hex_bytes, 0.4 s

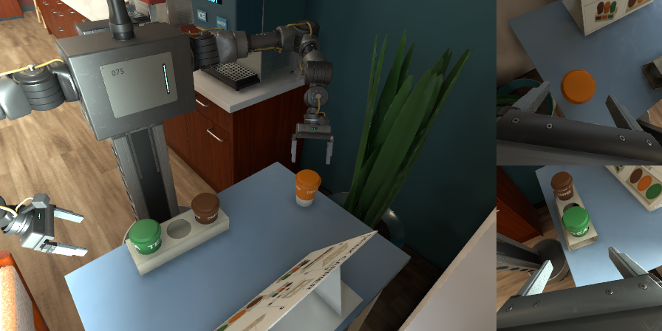R -420 632 480, 60 74 30, 45 0 -89, 105. L 224 640 807, -4 86 -51, -100 0 7, 105. Base. Camera 819, 1 64 77, 100 -2 0

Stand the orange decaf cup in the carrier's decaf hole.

8008008008008008000B378B806AAD8008008000A9800800800
